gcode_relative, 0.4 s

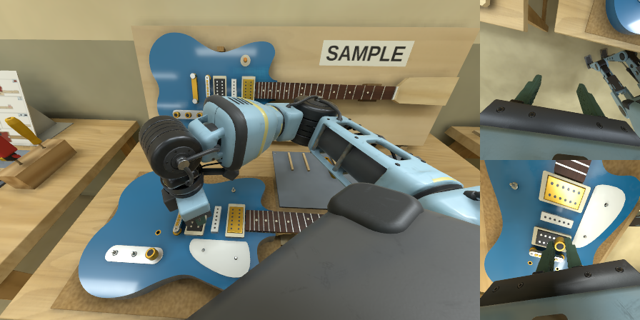R 386 -54 946, -1 -1 -100, -100 9 1, 21. L 355 400 1031, 0 1 -100, -59 -81 0, 70. Base. Head -32 45. Camera 187 -43 1303, 60 -37 -71, -53 -85 0

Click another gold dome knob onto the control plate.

T1 G91 G1 X14.2 Y109.6 Z-2.2 A0.0 B0.0 C0.0 S10.9
T2 G91 G1 X0.0 Y0.0 Z0.0 A0.0 B0.0 C0.0 S69.1
